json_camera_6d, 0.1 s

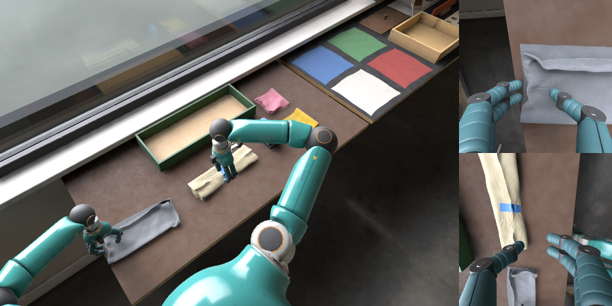R -23 72 1146, 1 61 80, 63 62 -48, 36, tips 0 -27 146, 12 26 147, -12 26 147. L -437 332 1137, 3 60 80, 85 -44 30, 43, tips 0 31 145, 12 -29 146, -12 -29 146. Base. Camera 1119, -2 -60 -80
{"right": {"position": [-0.023, 0.072, 1.146], "rotation": [0.780, -0.504, 0.370, 0.625, 0.616, -0.480], "gripper": 0.036, "thumb": [0.000, -0.027, 0.146], "index": [0.012, 0.026, 0.147], "middle": [-0.012, 0.026, 0.147]}, "left": {"position": [-0.437, 0.332, 1.137], "rotation": [-0.530, -0.665, 0.526, 0.847, -0.439, 0.298], "gripper": 0.043, "thumb": [0.000, 0.031, 0.145], "index": [0.012, -0.029, 0.146], "middle": [-0.012, -0.029, 0.146]}, "base": [0.000, 0.000, 0.000]}

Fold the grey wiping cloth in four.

{"right": {"position": [-0.023, 0.072, 1.146], "rotation": [0.780, -0.504, 0.370, 0.625, 0.616, -0.480], "gripper": 0.036, "thumb": [0.000, -0.027, 0.146], "index": [0.012, 0.026, 0.147], "middle": [-0.012, 0.026, 0.147]}, "left": {"position": [-0.437, 0.334, 1.139], "rotation": [-0.530, -0.665, 0.526, 0.847, -0.440, 0.298], "gripper": 0.043, "thumb": [0.000, 0.030, 0.145], "index": [0.012, -0.029, 0.146], "middle": [-0.012, -0.029, 0.146]}, "base": [0.000, 0.000, 0.000]}
